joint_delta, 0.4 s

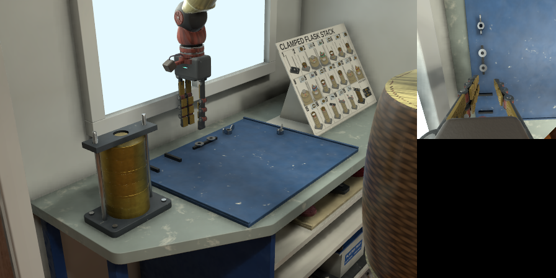R joints 1 53 25 60 1 42 83, 750 -12 101, 0 1 -100, -100 -8 0, 39. Torso joints 445. Base. Camera -200 819 568, 68 -63 -38, -69 -73 -3

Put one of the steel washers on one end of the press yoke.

R517542493467489492491500 B500500500
